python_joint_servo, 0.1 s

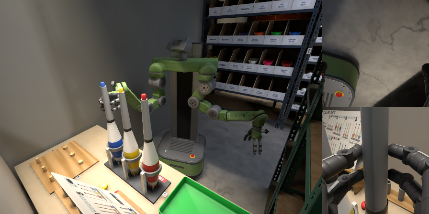R joints 18 -2 82 65 58 -71 88, 676 -244 988, 97 26 1, 26 -96 1, 27, tips 18 -21 147, 18 22 146, -18 23 146, -18 -23 146. L joints 74 -30 86 50 129 136 -106, 187 561 513, 0 0 -100, 94 33 0, 126, tips 18 74 147, 18 -74 147, -18 -74 147, -18 74 147. Torso joints 335. Base. Camera 1274 258 1341, -84 -31 -45, -32 95 -5
right.servo_j([0.310, -0.041, 1.434, 1.133, 1.018, -1.246, 1.533])
right.gripper.move(0.027)
right.move_thumb(0.018, -0.021, 0.147)
right.move_index(0.018, 0.022, 0.146)
right.move_middle(-0.018, 0.023, 0.146)
right.move_ring(-0.018, -0.023, 0.146)
left.servo_j([1.289, -0.521, 1.504, 0.877, 2.257, 2.370, -1.843])
left.gripper.move(0.126)
left.move_thumb(0.018, 0.074, 0.147)
left.move_index(0.018, -0.074, 0.147)
left.move_middle(-0.018, -0.074, 0.147)
left.move_ring(-0.018, 0.074, 0.147)
torso.move(0.335)
base.move(0.000, 0.000, 0.000)

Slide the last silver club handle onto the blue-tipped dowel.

right.gripper.move(0.032)
right.move_thumb(0.018, -0.024, 0.147)
right.move_index(0.018, 0.024, 0.146)
right.move_middle(-0.018, 0.025, 0.146)
right.move_ring(-0.018, -0.025, 0.146)
